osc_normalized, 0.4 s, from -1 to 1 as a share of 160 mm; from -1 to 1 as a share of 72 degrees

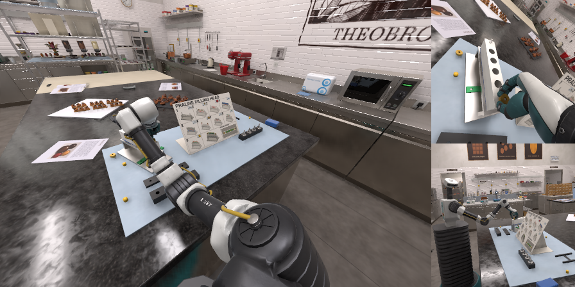R 608 -401 165, 1 1 -100, 83 -56 0, 15, tips 15 36 123, 24 60 125, 7 71 125, -10 40 63, -21 39 57. Base. Head -58 34. Camera 59 -77 564, 41 -70 -58, -85 -53 3

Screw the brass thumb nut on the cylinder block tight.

[0.006, -0.005, -0.007, 0.005, -0.002, -0.611, 1.00, 0.000, 0.000, 0.000, 0.000, 0.000, 0.000, -0.004, -0.028, -0.011, 0.000, 0.000, -0.020, 0.001, 0.003, -0.018, 0.002, 0.000, 0.000, 0.000, 0.000]
